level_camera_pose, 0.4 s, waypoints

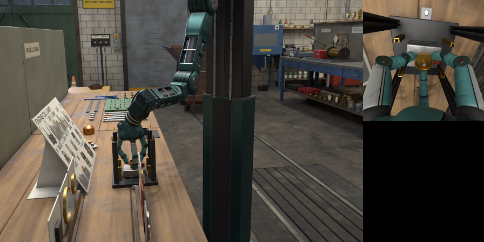R -180 448 1256, 3 99 10, 97 0 -26, 38, tips 0 -27 152, 24 14 152, -24 14 152. Base. Camera 517, 0 23 97, 100 1 0
R455612564503599510597500474038t500500500i500500500m500500500 B500500500

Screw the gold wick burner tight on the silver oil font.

R455612564496599509586499550045t500496500i503502500m497502500
